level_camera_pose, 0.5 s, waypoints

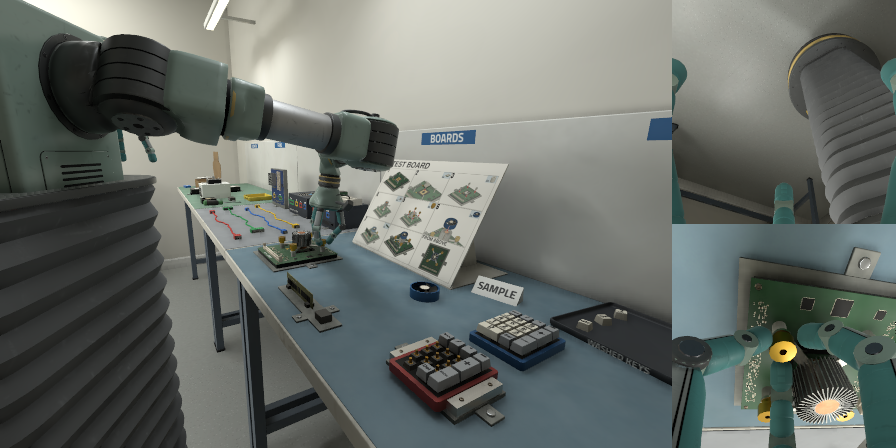R -41 248 895, -13 99 -2, -98 -14 -16, 23, tips 0 -19 145, 19 10 146, -18 7 146. L -554 17 861, 0 100 0, 100 0 -1, 142, tips 0 82 147, 71 -41 147, -71 -41 147. Base. Camera 300, 0 22 97, 100 1 0
R490562474487599498402486484023t500500500i500500500m500500500 L362504465500600500600500499142t500500500i500500500m500500500 B500500500

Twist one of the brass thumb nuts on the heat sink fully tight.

R490562474487599498402486484016t500497501i491496500m504500500
